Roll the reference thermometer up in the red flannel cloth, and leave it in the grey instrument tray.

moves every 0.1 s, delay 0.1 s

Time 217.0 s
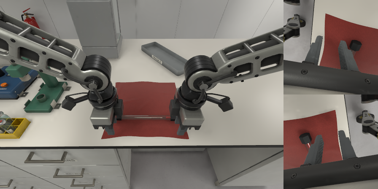C545 R530592309500600500499500400031e592503295 L475592309500600500501500600033e415498298 E500545

R500515502 L500515503e500515506
R500518502 L500519502e499522508
R500518501 L500518501e500519507
R500515500e501515504 L500514501
R500511500501500500493e502516503 L500511501500500500491
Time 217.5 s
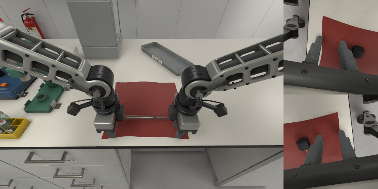C545 R530599309500600500499500400031e590507297 L475599310500600500501500600033e415505301 E500545

R500505501e502509501 L500506501
R500502502500500500490 L500502501500500500491
R500502503499500500490 L499502502
R501502503500500500495 L499502503500500500492
R501502503 L499502503
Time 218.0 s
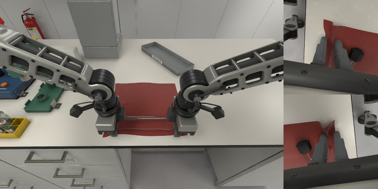C545 R529601310500600500499500400014e591511298 L475601311500600500501500600007e415506301 E500545

R501502503500500500493 L499502502500500500495
L499502503
R501503502500500500495 L499502503
R500503503 L499502503
R501502503
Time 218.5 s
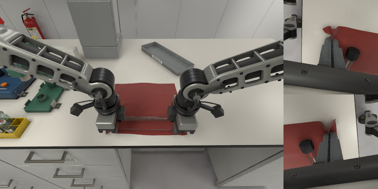C545 R530601312499600500499500400002e591511298 L475601312501600500502500600002e415507302 E500545

R501500502 L500500502
R501497502 L500496502
R500492502 L499491502
R500488501 L499488501
R500491500 L500492501
